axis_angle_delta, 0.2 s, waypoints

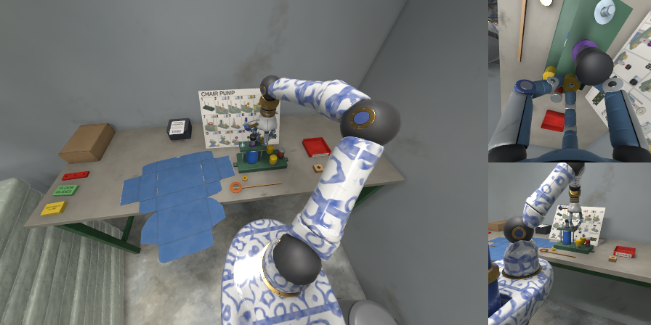R 532 -44 158, 1 0 -100, 99 -17 1, 20, tips 0 -17 145, 21 7 146, -12 9 145. Base. Head -10 51. Camera 15 137 679, 61 -11 -78, -17 -99 0

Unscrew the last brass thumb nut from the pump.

position: 0.1 0.4 0.1; rotation: 0.07 -0.05 1.00 0.4; gripper: 0.5; thumb: -0.1 1.6 -0.9; index: -2.1 -1.9 -1.5; middle: 2.1 -0.4 -1.3
base: 0.0 0.0 0.0
head: -0.1 -0.1
